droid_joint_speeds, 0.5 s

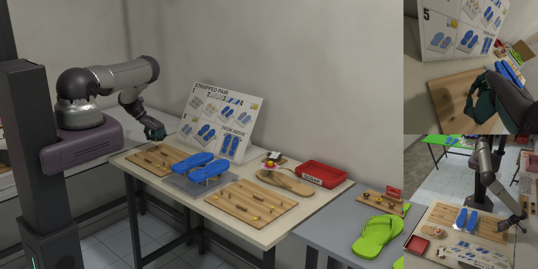R joints -20 95 54 56 78 -83 -43, 556 324 51, 0 0 -100, 60 -80 0, 2, tips 18 32 107, 19 55 109, 6 44 65, -10 42 58, -22 41 53. Torso joints 870. Base. Camera -463 -1082 800, 63 68 -38, 73 -69 -3

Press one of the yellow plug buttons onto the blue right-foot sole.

[0.59, -0.25, -0.12, 0.67, -0.22, 0.24, -0.03, 1.00, 0.000, 0.000, 0.000, 0.000, 0.000, 0.000, 0.000, 0.000, 0.000, 0.000, 0.000, 0.000, 0.000, 0.000, 0.000, -0.003, 0.000, 0.000, 0.000]
